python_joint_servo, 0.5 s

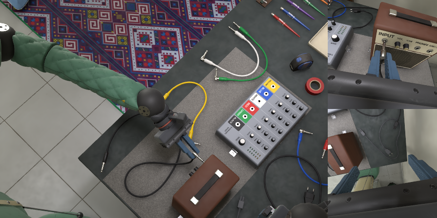R joints -21 138 -7 126 119 -41 29, 572 -470 1102, 0 0 -100, 0 -100 0, 110. L joints 50 32 -77 109 -99 35 -31, 625 -151 895, 0 -87 -50, -100 0 0, 12. Torso joints 766. Camera 304 -315 2224, 26 23 -94, 69 -73 1
right.servo_j([-0.360, 2.415, -0.115, 2.195, 2.075, -0.716, 0.507])
right.gripper.move(0.110)
left.servo_j([0.869, 0.560, -1.347, 1.906, -1.724, 0.617, -0.536])
left.gripper.move(0.012)
torso.move(0.766)

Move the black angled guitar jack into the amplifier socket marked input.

right.servo_j([-0.360, 2.414, -0.115, 2.195, 2.075, -0.717, 0.506])
left.servo_j([0.872, 0.514, -1.352, 1.884, -1.766, 0.620, -0.495])
left.gripper.move(0.000)
